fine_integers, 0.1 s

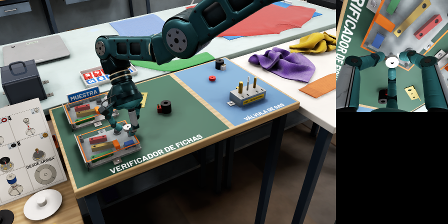R 547 -41 926, 7 -1 -100, 83 -56 6, 35, tips 0 -26 152, 22 13 152, -22 13 152. Base. Camera 95 530 1479, 39 -72 -58, -90 -44 -6
54666,-4091,92550,27379,14611,858,3503,0,-2584,15227,2241,1294,15237,-2228,1287,15217,0,0,0

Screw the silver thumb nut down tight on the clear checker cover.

54705,-4006,92619,22647,21023,684,3543,0,-2601,15204,2159,1273,15230,-2287,1263,15215,-8,0,1
